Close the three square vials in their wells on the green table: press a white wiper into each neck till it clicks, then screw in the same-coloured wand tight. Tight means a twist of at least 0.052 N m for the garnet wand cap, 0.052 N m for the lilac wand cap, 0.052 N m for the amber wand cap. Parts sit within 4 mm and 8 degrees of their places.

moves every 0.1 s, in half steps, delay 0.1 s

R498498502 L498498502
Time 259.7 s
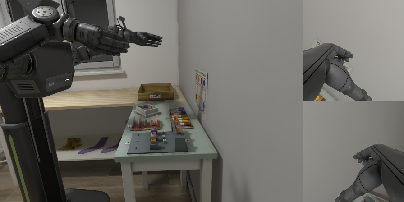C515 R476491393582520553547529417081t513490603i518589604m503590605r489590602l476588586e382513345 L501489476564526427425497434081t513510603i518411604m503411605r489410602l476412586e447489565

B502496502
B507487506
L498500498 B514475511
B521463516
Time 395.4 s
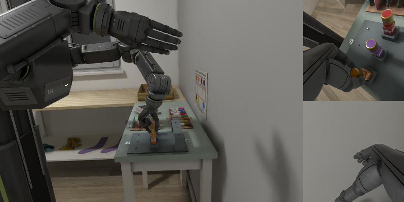C515 R506491362574520564558529424081t513490603i518589604m503590605r489590602l476588586e420513301 L496579424525596488587472460010t516477604i513446605m505462553r492465547l481465543e473499476

L498480502498488496500t500502500i500498500
L496462502494476494500t499506500i500494500m500500502r500500501l501500501
L492444504487450485500t498511500i500488500m500501505l500500502e495456548
L488436507479426481500t497516500i500484500m500502506r500501505l500501502e488440573
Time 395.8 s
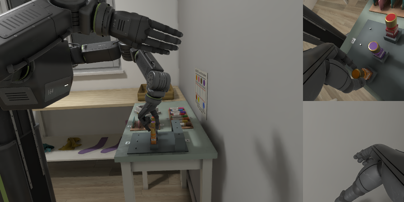C515 R506491362574520564558529424081t513490603i518589604m503590605r489590602l476588586e420513301 L496577424528595489589470466014t516479604i513443605m505462553r492466547l482466544e473498477

L481432515469406476500t497515500i500484500m500501506r500501504l501502503e481432595
L475434521463398478500i500490500m500500505l501501504e470430608
L466438528457396482500r500500502e459432618
L460444536451398485500r500500502e449436615
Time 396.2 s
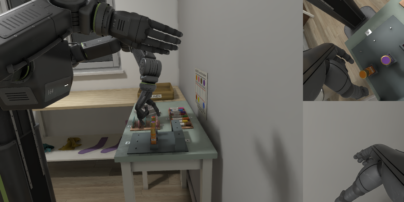C515 R506491362574520564558529424081t513490603i518589604m503590605r489590602l476588586e420513301 L494566426545589493588456519040t513496604i512424605m505464561r492467552l482468548e471487490

L456450542447400489500t500501500m500500501l500500501e439444619
L452454543440402493500r500500502l500500501e435474627
L450454543436404496500l500500501e432524640
L452454541432408500500e425564652
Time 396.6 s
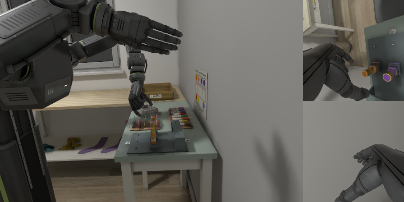C515 R506491362574520564558529424081t513490603i518589604m503590605r489590602l476588586e419513301 L488558432555583497559464572041t513498604i512424605m505464562r492467554l482467549e462478509

L456458540434420502500r500500501
L464466534442432503500
L477476523460456502500
hold
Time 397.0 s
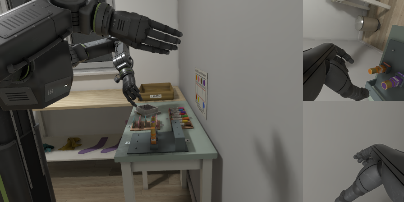C515 R506491362574520564558529424081t513490603i518589604m503590605r489590602l476588586e420513301 L481552438556582492522494597041t513498604i512424605m505464562r492467555l482467550e450489531

L498494504492490500500
L500498502
hold
L498500502
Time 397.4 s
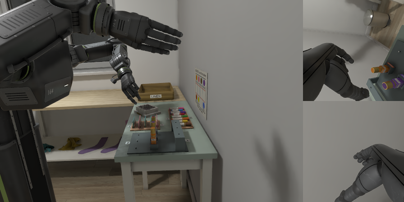C515 R506491362574520564558529424081t513490603i518589604m503590605r489590602l476588586e420513301 L481550439557582491515500599041t513498604i512424605m505464562r492467555l482467550e447493536

hold
hold
hold
hold
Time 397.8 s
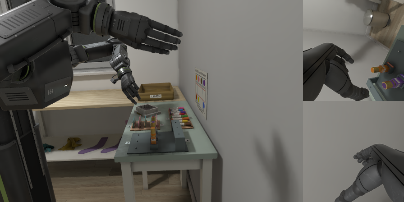C515 R506491362574520564558529424081t513490603i518589604m503590605r489590602l476588586e420513301 L481551439557582491515500599041t513498604i512424605m505464562r492467555l482467550e447493536

hold
hold
hold
hold
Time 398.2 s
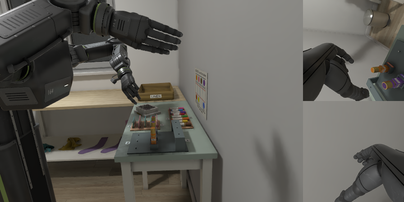C515 R506491362574520564558529424081t513490603i518589604m503590605r489590602l476588586e420513301 L481551439557582491515500599041t513498604i512424605m505464562r492467555l482467550e447493536

done
